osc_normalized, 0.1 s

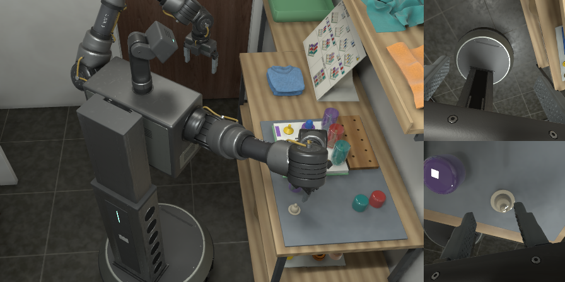R 179 -552 95, 1 0 -100, -41 -91 0, 50. L 386 -9 286, 0 0 -100, 0 -100 0, 110. Base. Camera -781 -737 1458, 56 32 -76, 52 -85 2

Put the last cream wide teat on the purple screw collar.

[-0.030, -0.006, -0.041, 0.000, 0.000, 0.000, 0.09, 0.000, 0.000, 0.000, 0.000, 0.000, 0.000, -1.00, 0.000, 0.000, 0.000]
